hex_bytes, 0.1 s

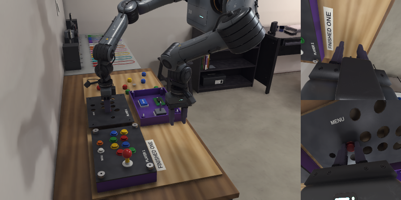R -216 657 1167, 0 100 0, -15 0 99, 24. L 107 578 924, 0 100 0, 97 0 25, 40. Base. Camera 720, 0 46 89, 100 0 0

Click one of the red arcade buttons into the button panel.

7B67FE727800800800D08800800800800800800932800800800
